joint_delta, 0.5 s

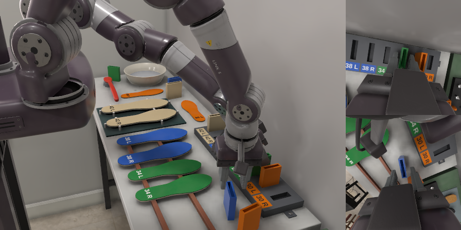R joints 25 24 64 64 19 30 -115, 418 -316 99, 5 16 -99, 96 -29 0, 38. L joints -47 85 17 18 -33 43 69, 553 -220 74, 50 1 -86, 1 -100 0, 30. Torso joints 805. Base. Camera 75 -867 598, 30 84 -46, 94 -33 0

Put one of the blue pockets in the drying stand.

R491559509463520470486500 L500498502501499499501500
